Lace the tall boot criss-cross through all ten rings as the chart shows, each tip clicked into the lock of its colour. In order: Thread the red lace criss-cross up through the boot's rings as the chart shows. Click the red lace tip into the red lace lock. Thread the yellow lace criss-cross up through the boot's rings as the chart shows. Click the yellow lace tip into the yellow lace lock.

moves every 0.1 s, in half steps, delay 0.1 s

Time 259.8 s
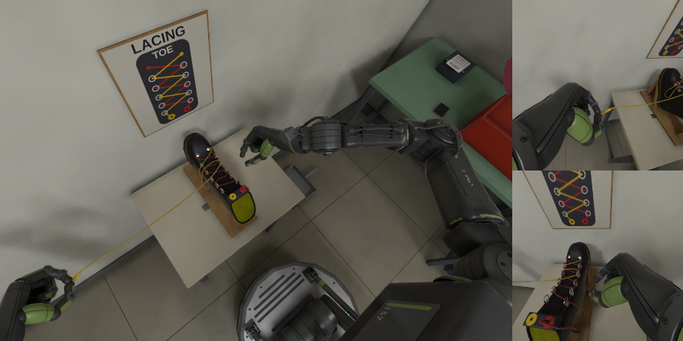C564 R508649330447577465453508588005t515532624i515562626m506544574r490540566l479539559e621620333 L423642255549577541569495428000t518462606i520449608m507456568r491459561l479460555e457613154

L496496495499500502500
L490494486495500506500
L477492473491500511500
L469490466486502515500
L460488456480502518500
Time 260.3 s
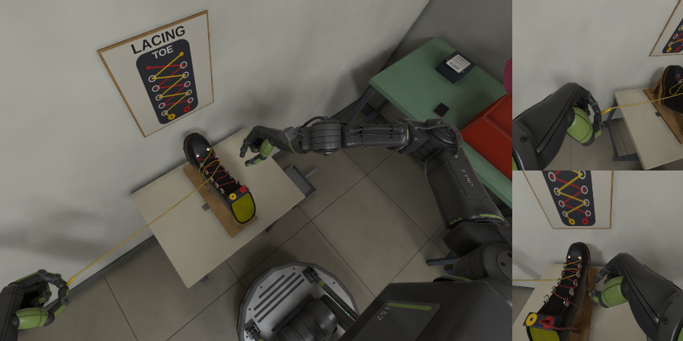C564 R508649330447577465453508588005t515532624i515562626m506544574r490540566l479539559e621620333 L420642252546580539569496428000t518462606i520449608m507456568r491459561l479460555e457612153

L454486451479502521500
L451484448477502521500
L453486449477502521500
L462488457482502518500
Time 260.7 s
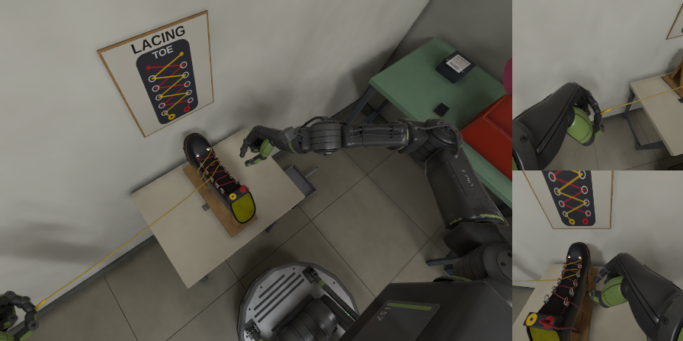C564 R508649330447577465453508588005t515532624i515562626m506544574r490540566l479539559e621620333 L409640241534591525569494428000t518462606i520449608m507456568r491459561l479460555e456611154

L471490467486502515500
L488494487486504510500
L507496508490504507500
L531500533490506503500
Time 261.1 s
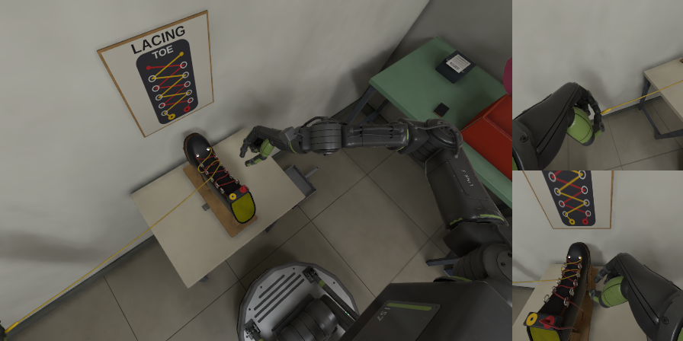C564 R508649330447577465453508588005t515532624i515562626m506544574r490540566l479539559e622620333 L402639234524596513568493427000t518462606i520449608m507456568r491459561l479460555e456610155

L550504554489508499500e486502531
L563506571485510498500
L572504581482512497500
L578506585482514497500
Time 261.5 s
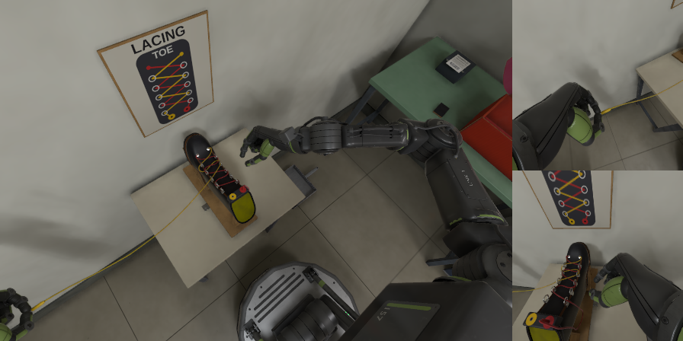C564 R508649330447577465453508588005t515532624i515562626m506544574r490540566l479539559e622620333 L411640244524597503564487424000t518462606i520449608m507456568r491459561l479460555e453611162

L575508584484514496500
L575508584484512496500t501497499
L577506583482512497500
R502498499 L577506583483514499500r499500500
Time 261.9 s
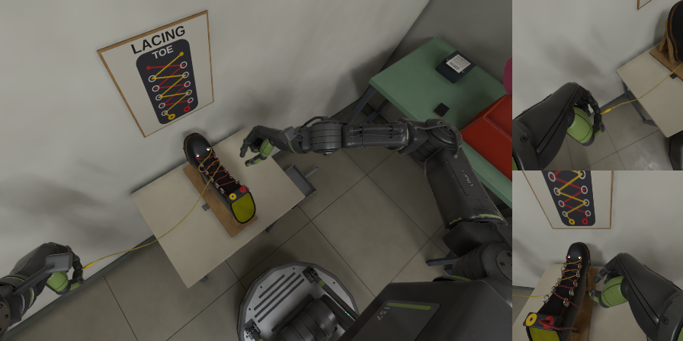C564 R508649330447577465453508588005t515532624i515562626m506544574r490540566l479539559e621620333 L427642262526596489556475421000t518462606i520449608m507456568r491459561l479460555e449614179

L575508584483514499500
L575508584485512498500e510496602
L577508583484512496500e517488604
L579506581487510498500
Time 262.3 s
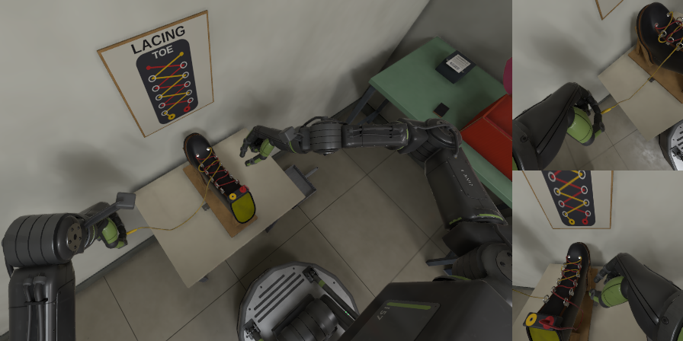C564 R508649330447577465453508588005t515532624i515562626m506544574r490540566l479539559e621620333 L443644279526593474547464420000t518462606i520449608m507456568r490459561l479460555e450614201

L579506576489508499500
L583506573494506500500
L583504569
L587506568500500500500
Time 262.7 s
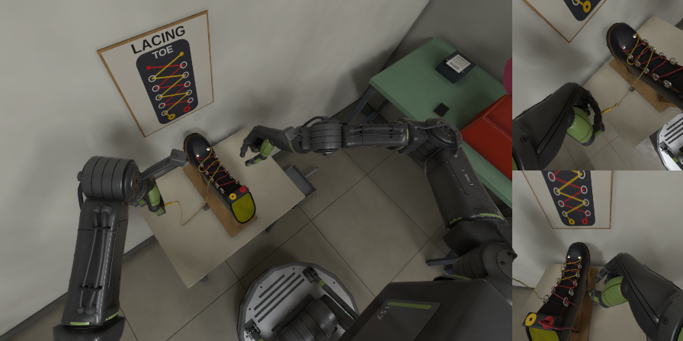C564 R508649330447577465453508588005t515532624i515562626m506544574r490540566l479539559e621620333 L460646296525590464542457420000t518462606i520449608m507456568r490459561l479460555e456613221

L586506564
L583504561
L578504558r500499499
L571504554e545492553
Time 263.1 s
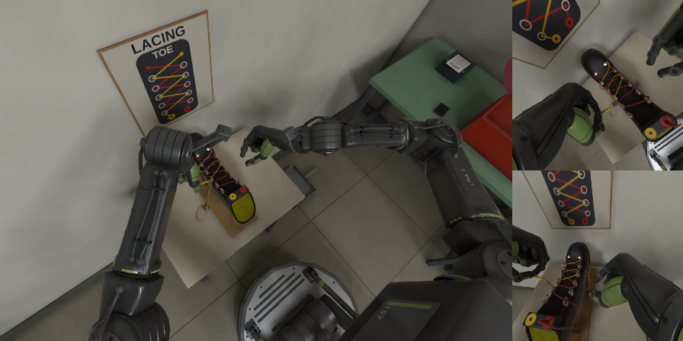C564 R508649331447577465453508588005t515532624i515562626m506544574r490540566l479539559e622619333 L479648311525590464542456420000t518462606i520449608m507456568r490459561l479460555e465613236

L565504549m500500499l500500499e547492551
L556506540r500500499e542496542
L547510532e535496533
L534510523t501496498e528500523
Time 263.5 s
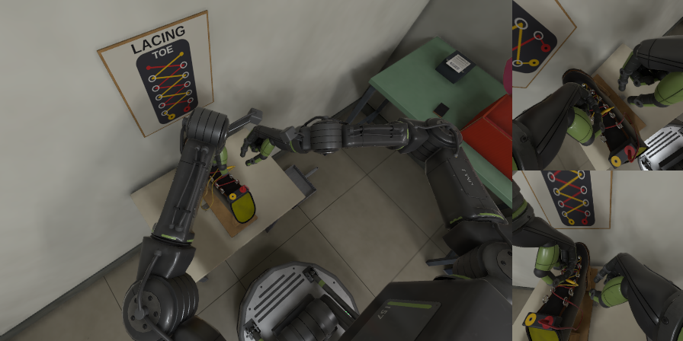C564 R508649331447577465453508588005t515532624i515562626m506544574r490540566l479539559e622619333 L493649322525590464542456420000t518462606i520449608m507456567r490458560l478460554e475612247

L521506513m500500499
L510504505r500499499
L504502501l500499499
hold
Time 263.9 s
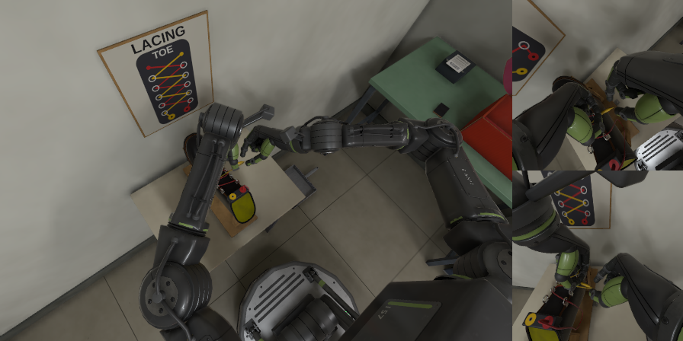C564 R508649331447577465453508588005t515532624i515562626m506544574r490540566l479539559e621619333 L498651326525590464542456420000t518462606i520449608m507456566r490458559l478460554e479612250

Lm500499499r500500499
Li500504497
hold
hold
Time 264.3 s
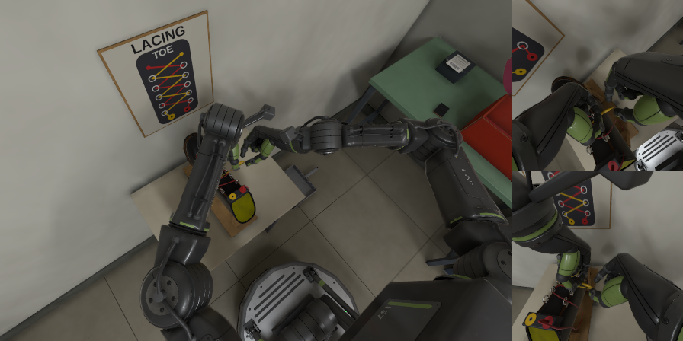C564 R508649331447577465453508588005t515532624i515562626m506544574r490540566l479539559e621619333 L498651326525590464542456420000t518462606i519449608m507455565r490458558l478459553e479612250

Lm500500499l501500499
R499498496 L499498496r500499499
R497498497 L496498495
Lt501495498
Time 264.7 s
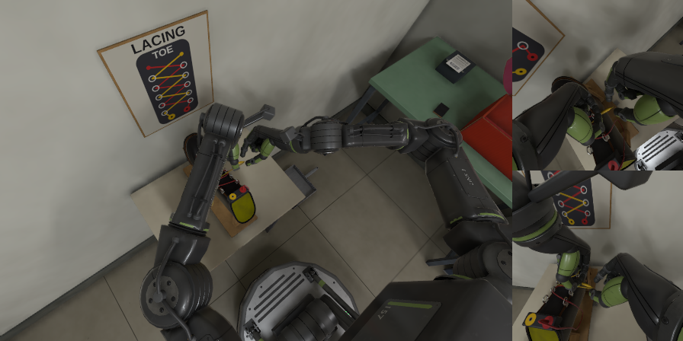C564 R508649331447577465453508588005t515532624i515562626m506544574r490540566l479539559e621619333 L498651326525590464542457420000t518462606i519449608m507455564r490458558l479459552e479612250

hold
L501498498
hold
R499498496499502502500
R494500493497502505500
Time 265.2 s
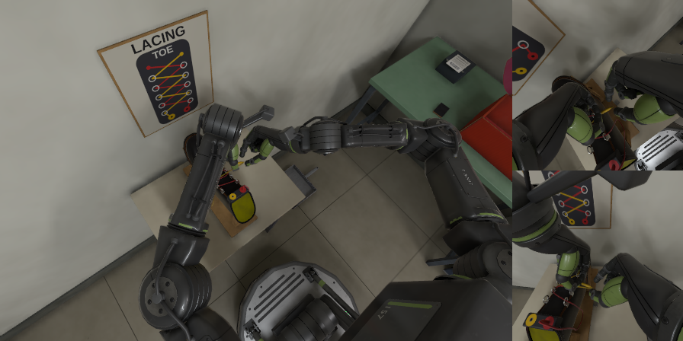C564 R507649330447577465453508588005t515532624i515562626m506544574r490540566l479539559e621619333 L498651326525590464542457420000t518461606i519449608m507455564r490457557l479459552e479612250

R491504490498502507500
R488506489497504509500
R488506489494504508500
R491502492495504506500
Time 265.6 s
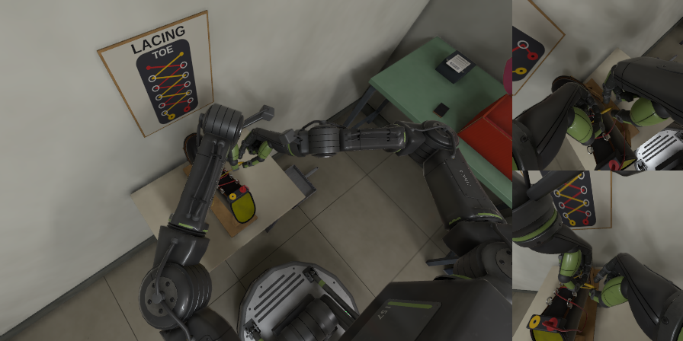C564 R506650329442574464454507589005t515532624i515562626m506544574r490540566l479539559e621622333 L498651326525590464542457420000t518461606i519449608m507455564r490457557l479459552e479612250

hold
R499498496
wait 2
Rt500505500i501493500
hold
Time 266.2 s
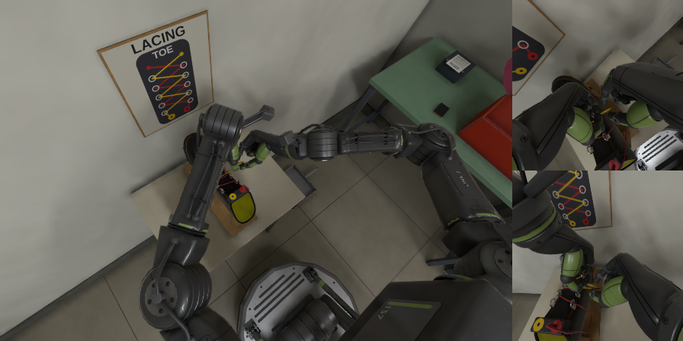C564 R504651328440571464456508589005t515532624i515562626m506544574r490540566l479539559e620623332 L498651326525590464542457420000t518461606i519449608m507455564r490457557l479459552e479612250

Ri501492499
Rt500505500i501493499
Rt500501499i500497499
Rt500502499m500500499r500500499
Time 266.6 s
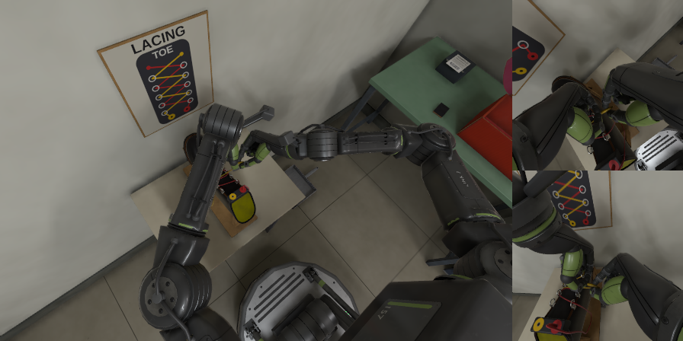C564 R504651328440571464456508589000t515536625i516555626m506544574r490540566l479539559e620623332 L498651326525590464542457420000t518461606i519449608m507455564r490457557l479459552e479612250

Rm500500498r500501498l500500499
hold
Rm500500498l500500498
hold
hold
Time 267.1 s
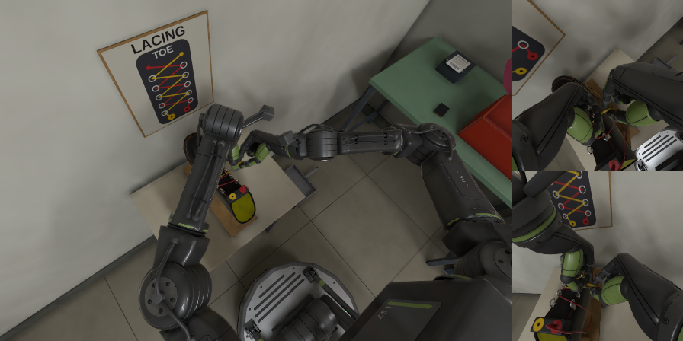C564 R504651328440571464456508589000t515536624i516554626m506544572r490541564l478539557e620623332 L498651326525590464542457420000t518461606i519449608m507455564r490457557l479459552e479612250

Rt501504499i501496499m500500499r500500499l501501499 Lt501498499i501502499
Ri501495499m500500498r500500498 Lt501500500i500501500
Rr500500497l501501499 Lt500502500i500498500
Rm500500498l500500499 Lt500505500i499495500
Rl500500499 Lt499509500i498489500m500500502r500500502l500501502
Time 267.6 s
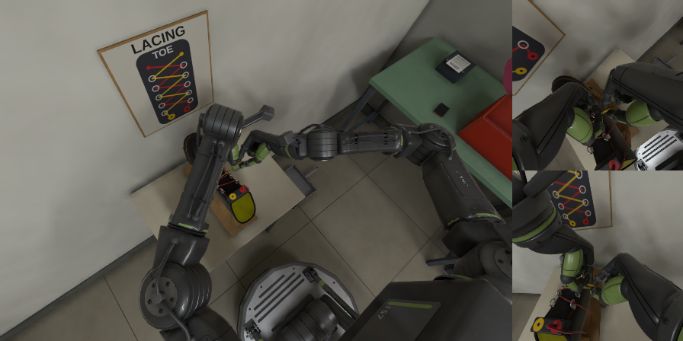C564 R504651328440571464456508589000t515537624i517554626m506544570r490541562l479540556e620623332 L498651326525590464542457420000t518462607i519449608m507455564r490457557l479459552e479612250

Rt500504499 Lt500507500i499491500m500502504r500502504l500501503
Lt499502500m500500506r500500504
Lm499500506r500502505l501502503
Lm499500506r500501505l501502503
